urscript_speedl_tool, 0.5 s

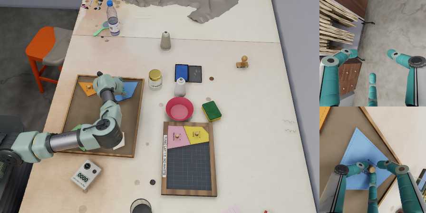R -211 1205 845, 14 85 51, 95 -27 18, 24, tips 0 -19 146, 17 10 147, -17 10 147. L -1314 1098 785, -72 61 33, 64 40 66, 73, tips 0 45 146, 39 -22 146, -39 -22 146. Base. Camera 1987, -1 85 52, 100 1 0

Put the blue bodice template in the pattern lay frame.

speedl(in_tool([0.000, 0.000, 0.000, 0.00, 0.00, 0.00]), a=5) # right
rq_move(237) # right
set_thumb([0.000, 0.017, -0.001]) # right
set_index([-0.013, -0.008, 0.000]) # right
set_middle([0.011, -0.006, -0.001]) # right
speedl(in_tool([0.000, 0.000, 0.000, 0.00, 0.00, 0.00]), a=5) # left
rq_move(124) # left
set_thumb([0.000, 0.000, 0.000]) # left
set_index([0.000, 0.000, 0.000]) # left
set_middle([0.000, 0.000, 0.000]) # left
set_base([0.000, 0.000, 0.000])
